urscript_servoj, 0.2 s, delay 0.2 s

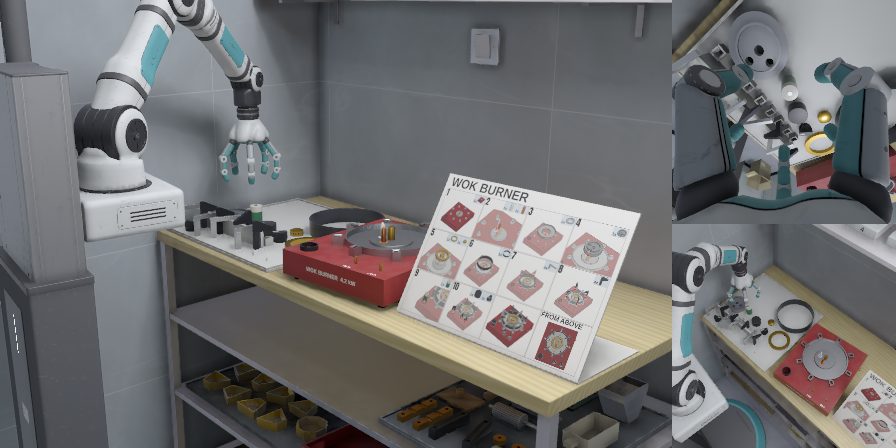R joints -35 35 93 -1 52 114, 535 329 154, 0 -1 -100, 19 -98 1, 115, tips 0 -66 147, 62 -21 147, 38 53 147, -38 53 147, -62 -20 147. Torso joints 688. Base. Camera -443 -1584 626, 53 80 -28, 84 -55 -1
servoj([-0.6079, 0.6037, 1.6251, -0.0110, 0.9162, 1.9966])
rq_move(70)
set_thumb([0.000, -0.066, 0.147])
set_index([0.062, -0.021, 0.147])
set_middle([0.038, 0.053, 0.147])
set_ring([-0.038, 0.053, 0.147])
set_little([-0.062, -0.020, 0.147])
set_torso([0.688])
set_base([0.000, 0.000, 0.0000])

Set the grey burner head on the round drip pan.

servoj([-0.7144, 0.7372, 1.5049, -0.0032, 0.8959, 2.1279])
set_ring([-0.039, 0.053, 0.147])
set_little([-0.063, -0.020, 0.147])
